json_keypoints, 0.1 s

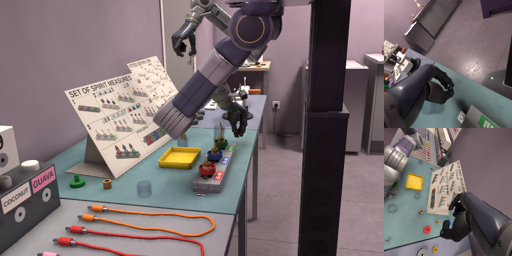R 392 -271 313, 0 0 -100, 50 86 0, 17, tips 17 24 106, 17 70 107, 6 44 74, -10 40 66, -21 39 60. L 167 -146 47, 1 0 -100, 49 87 0, 3, tips 15 -37 124, 24 -54 125, 6 -57 125, -10 -41 57, -21 -40 52. Base. Camera -16 1117 447, 26 -92 -28, -96 -26 -4
{"right": {"points": [392.8, -271.2, 432.7, 383.0, -287.0, 312.7, 401.8, -254.7, 312.8], "thumb": [17.0, 24.2, 106.4], "index": [17.3, 69.5, 107.5], "middle": [6.3, 43.6, 74.2], "ring": [-9.7, 40.1, 65.8], "little": [-21.5, 39.3, 59.9]}, "left": {"points": [166.1, -145.3, 166.9, 172.4, -135.3, 46.9, 161.0, -155.8, 46.8], "thumb": [15.4, -37.1, 123.8], "index": [24.0, -54.0, 125.4], "middle": [5.7, -57.2, 124.9], "ring": [-9.6, -41.1, 57.4], "little": [-21.4, -40.2, 52.0]}, "base": [0.0, 0.0, 0.000]}

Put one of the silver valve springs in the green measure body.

{"right": {"points": [392.9, -271.1, 432.7, 383.0, -287.2, 312.7, 402.0, -254.4, 312.7], "thumb": [17.0, 24.1, 106.5], "index": [17.8, 70.0, 107.5], "middle": [6.3, 43.6, 74.3], "ring": [-9.7, 39.6, 65.0], "little": [-21.3, 39.3, 59.5]}, "left": {"points": [167.2, -142.2, 171.9, 172.7, -133.7, 52.0, 162.8, -151.1, 51.9], "thumb": [15.6, -46.0, 120.8], "index": [22.7, -49.3, 123.3], "middle": [5.5, -52.0, 122.6], "ring": [-10.6, -41.9, 55.9], "little": [-21.1, -40.3, 51.8]}, "base": [-0.2, 0.1, 0.000]}
